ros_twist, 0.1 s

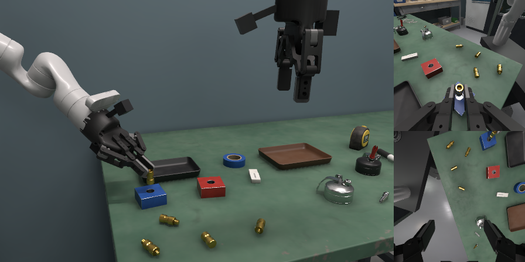R 422 -183 272, 1 1 -100, 93 36 1, 85. L 458 115 83, -11 -82 -56, -99 14 -1, 15. Camera -134 -209 367, 90 30 -30, 32 -95 0

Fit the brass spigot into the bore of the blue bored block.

right_twist: {linear: {x: 0.000, y: 0.000, z: 0.000}, angular: {x: 0.00, y: 0.00, z: 0.00}}
right_gripper: {position: 0.085}
left_twist: {linear: {x: -0.001, y: 0.001, z: -0.016}, angular: {x: 0.00, y: 0.00, z: 0.00}}
left_gripper: {position: 0.000}
